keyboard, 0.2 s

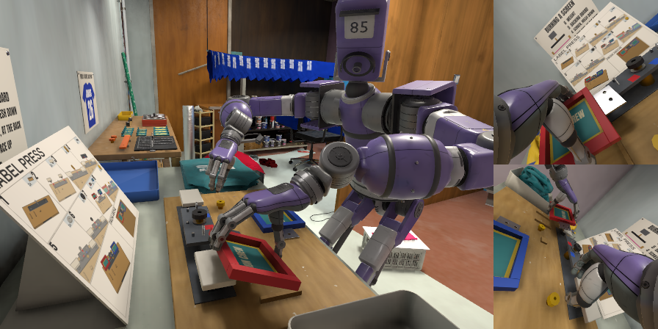R -72 294 764, -23 96 -18, -20 -23 -95, 38, tips 15 20 124, 24 73 125, 6 73 125, -10 40 66. L 9 285 442, -33 92 -21, 89 38 25, 96, tips 16 20 119, 21 -110 122, 4 -109 125, -12 -109 120. Base. Camera 390, 1 29 96, 100 -3 0

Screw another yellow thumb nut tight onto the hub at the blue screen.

R> d4 f5 w22 q6 j2
